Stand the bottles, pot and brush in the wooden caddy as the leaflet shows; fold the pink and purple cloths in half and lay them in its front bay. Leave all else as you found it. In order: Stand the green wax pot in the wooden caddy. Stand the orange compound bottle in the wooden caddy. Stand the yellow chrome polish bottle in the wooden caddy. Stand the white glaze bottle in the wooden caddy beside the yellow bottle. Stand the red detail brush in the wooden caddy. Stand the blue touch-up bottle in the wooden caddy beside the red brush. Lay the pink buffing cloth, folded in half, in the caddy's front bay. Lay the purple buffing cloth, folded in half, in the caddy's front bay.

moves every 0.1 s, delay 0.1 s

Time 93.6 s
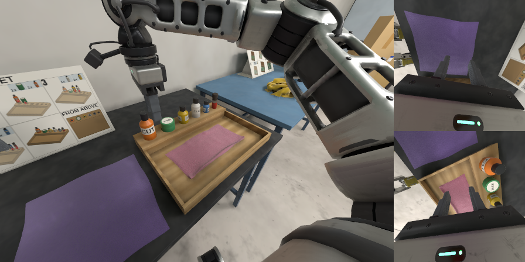C539 R472553327500600500449500586044e543508321 L407553289500600500449500586044e379520226 E476539

hold
hold
R496506494500499500500 L500506495500499500500
R491513487 L500512490
R484521479500498500500 L499521483500498500500
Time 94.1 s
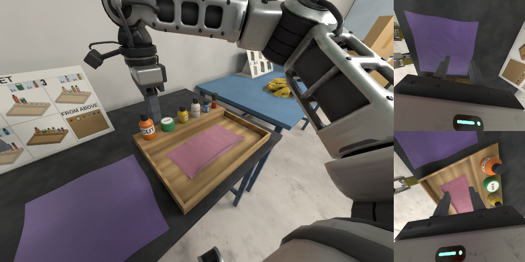C539 R470555325500600500448499586044e541509322 L407555287500600500448500586044e378522224 E476539

R479528473500496500500 L500527477500497500500
R476532468500496500500 L500533472500496500500
R476533466500496500500 L500535470500495500500
R477532467499496500500 L500533472499496500500
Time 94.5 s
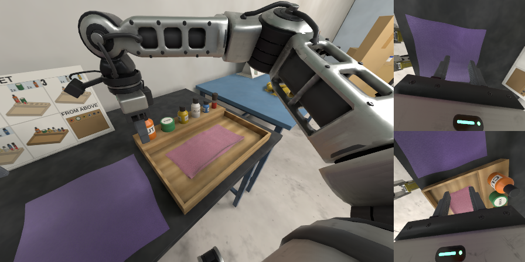C539 R463565315500600501445499583044e535512322 L407565279500600501445499584044e376527216 E476539

R478530471499496500500 L500529476499496500500
R483523478 L500522482
R489515486500498501500 L500514488500498500500
R495507493 L500507494
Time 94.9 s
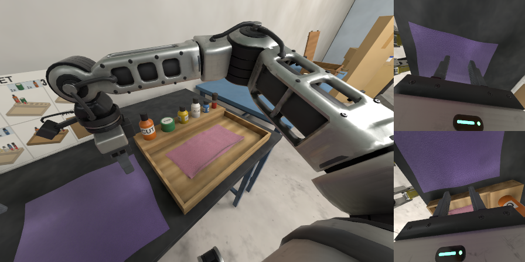C539 R454578302500600500441500580044e523517320 L407578268500600500440500580044e375532205 E476539

R499502498500500500500
R500500500
hold
R500501500 L500501500
R500507500 L500507499
